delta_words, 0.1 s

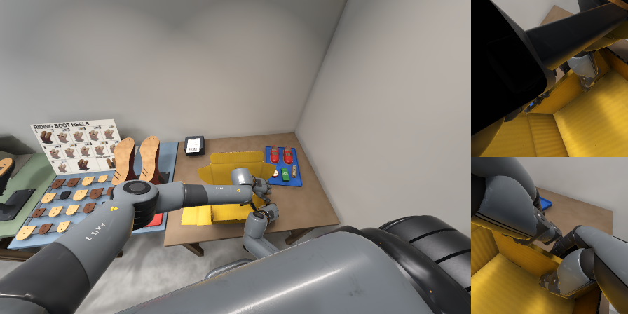R 143 775 291, -16 89 43, 97 5 25, 5, tips 17 36 123, 25 59 124, 6 56 124, -13 55 120. L 99 727 351, -14 97 21, -98 -11 -13, 0, tips 67 -95 79, 27 -81 105, 6 -84 110, -16 -79 106. Base. Head -17 52. Camera 805, 0 78 62, 100 0 0

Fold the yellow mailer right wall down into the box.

R down 4 away 1 tipaway 0 close 5t500507498i500497499m500497499r500499500 L left 9 down 16 tipnear 1 tipleft 3i500499500m500496507r500500501 B500500500 E501500
